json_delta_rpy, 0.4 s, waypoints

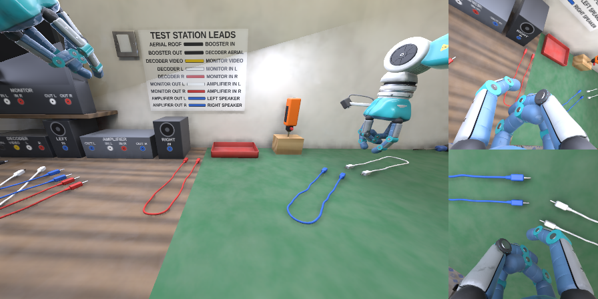R 558 -400 924, -1 10 -100, -1 -100 -10, 0, tips 0 14 100, 15 0 123, 0 -15 77, -15 0 123. L 472 244 1099, 62 -22 -75, 70 -26 66, 0, tips 0 -15 99, 15 0 123, 0 15 77, -15 0 123. Base. Head 0 20. Camera 170 0 1059, 94 0 -35, 0 -100 0

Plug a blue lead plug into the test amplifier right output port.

{"right": {"position": {"x": 30.2, "y": -50.3, "z": -41.6}, "rotation": {"roll": -10.8, "pitch": 0.2, "yaw": 21.4}, "thumb": {"thumb_x": 0.0, "thumb_y": 9.2, "thumb_z": -15.0}, "index": {"index_x": -0.4, "index_y": 0.0, "index_z": -0.2}, "middle": {"middle_x": 0.0, "middle_y": -2.4, "middle_z": 2.4}, "ring": {"ring_x": 0.4, "ring_y": 0.0, "ring_z": -0.2}}, "left": {"position": {"x": 0.0, "y": -0.1, "z": 0.0}, "thumb": {"thumb_x": 0.0, "thumb_y": -8.5, "thumb_z": -14.1}, "index": {"index_x": 0.5, "index_y": 0.0, "index_z": -0.7}, "middle": {"middle_x": 0.0, "middle_y": 2.3, "middle_z": 2.1}, "ring": {"ring_x": -0.5, "ring_y": 0.0, "ring_z": -0.7}}}
